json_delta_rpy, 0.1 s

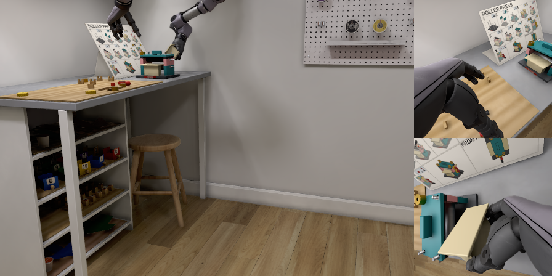R 236 -319 902, -47 82 -34, 63 4 -78, 78, tips 15 2 125, 25 95 126, 5 95 126, -12 42 57, -28 39 51. L 160 200 1010, -12 -41 -90, -98 22 3, 96, tips 15 10 124, 26 -104 125, 5 -104 126, -11 -40 66, -27 -38 59. Base. Camera -809 1622 998, 39 -89 -24, -92 -40 -1

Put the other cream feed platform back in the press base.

{"right": {"position": {"x": 2.7, "y": 3.6, "z": -2.5}, "rotation": {"roll": 2.2, "pitch": -7.2, "yaw": -0.5}, "grip": 0.66}}
